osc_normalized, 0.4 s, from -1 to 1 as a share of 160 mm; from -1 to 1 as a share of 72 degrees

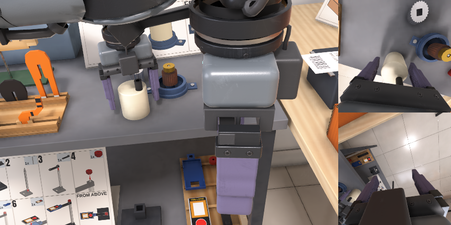R 518 -129 179, 0 0 -100, 0 -100 0, 94. L 335 182 37, 0 1 -100, 93 36 0, 80. Base. Camera 503 -359 409, -14 79 -60, 99 12 -8

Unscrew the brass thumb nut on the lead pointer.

[0.000, 0.000, 0.000, 0.000, 0.000, 0.000, -1.00, 0.002, 0.004, 0.197, 0.001, 0.000, -0.092, -0.70, 0.000, 0.000, 0.000]
